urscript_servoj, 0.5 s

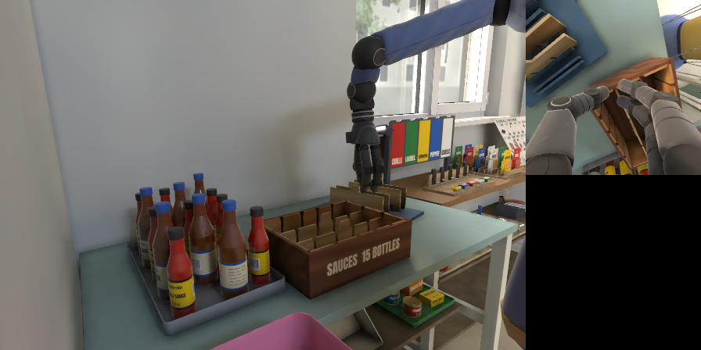R joints 119 26 -114 117 -69 24 20, 634 -61 163, -11 0 -99, -92 37 10, 14, tips 0 -19 176, 15 17 178, -15 17 178. Torso joints 574. Base. Camera -34 571 387, 89 -41 -21, -43 -90 -4
servoj([2.0685, 0.4521, -1.9974, 2.0336, -1.2068, 0.4144, 0.3527])
rq_move(232)
set_thumb([0.000, -0.019, 0.176])
set_index([0.015, 0.017, 0.178])
set_middle([-0.015, 0.017, 0.178])
set_torso([0.574])
set_base([0.000, 0.000, 0.0000])

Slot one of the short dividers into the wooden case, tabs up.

servoj([2.0641, 0.4898, -2.0189, 1.9311, -1.2444, 0.3864, 0.5958])
set_middle([-0.015, 0.018, 0.178])
set_torso([0.572])
set_base([0.000, 0.000, -0.0001])
